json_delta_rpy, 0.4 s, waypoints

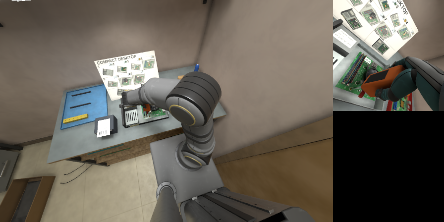R 402 155 185, -6 -16 -99, 94 -34 -1, 36, tips 14 14 104, 19 62 105, 3 63 105. Base. Camera 3 141 745, 49 -14 -86, -28 -96 0

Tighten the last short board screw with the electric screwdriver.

{"arm": {"position": {"x": -0.4, "y": -1.5, "z": -5.3}, "rotation": {"roll": -0.2, "pitch": 0.2, "yaw": -0.1}, "grip": 0.26, "thumb": {"thumb_x": 4.0, "thumb_y": 28.0, "thumb_z": -8.0}, "index": {"index_x": -2.0, "index_y": -18.0, "index_z": -5.0}, "middle": {"middle_x": 0.3, "middle_y": -8.8, "middle_z": -2.5}}}
